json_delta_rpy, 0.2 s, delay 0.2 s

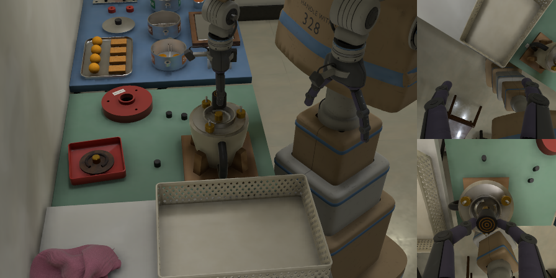R 331 -144 228, 0 0 -100, -60 -80 0, 32, tips 0 -24 146, 0 25 146. L 332 223 381, 0 0 -100, 0 -100 0, 126, tips 0 75 146, 0 -74 147. Base. Camera 1102 774 1103, -47 -59 -65, -78 63 0

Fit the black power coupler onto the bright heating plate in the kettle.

{"right": {"position": {"x": 1.3, "y": 0.6, "z": -3.3}, "grip": 0.14}}
